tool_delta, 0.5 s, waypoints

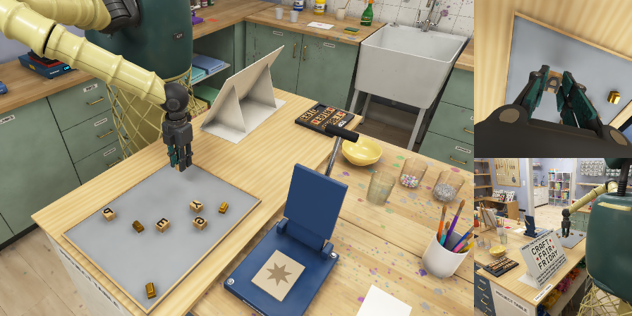R -183 677 841, -1 100 0, 81 1 -58, 25. Base. Camera 770, 0 62 79, 100 0 0

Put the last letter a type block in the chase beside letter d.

R665556498500500545491
